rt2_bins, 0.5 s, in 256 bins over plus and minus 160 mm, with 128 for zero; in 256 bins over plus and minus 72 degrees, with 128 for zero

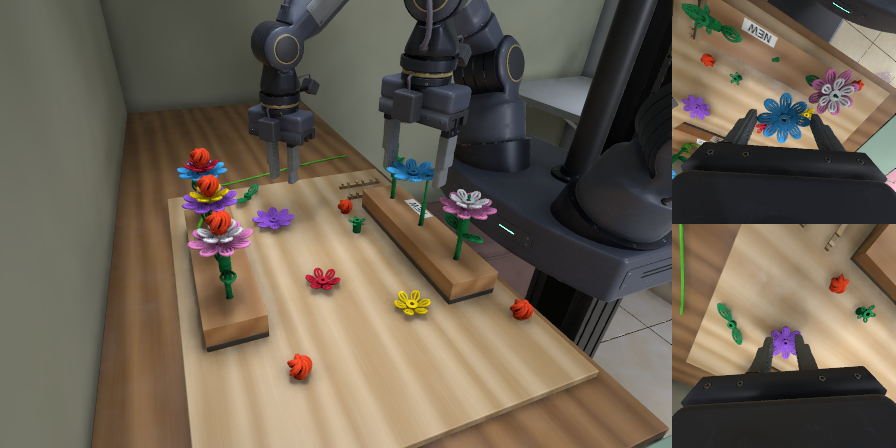R 503 -185 99, 0 0 -100, -64 77 0, 30. L 370 42 188, 1 0 -100, -38 92 0, 77. Base. Camera 681 511 432, -32 -79 -53, -93 37 2

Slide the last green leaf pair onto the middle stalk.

0 170 66 103 128 128 150 185 70 63 146 128 128 159 77 128 128 128
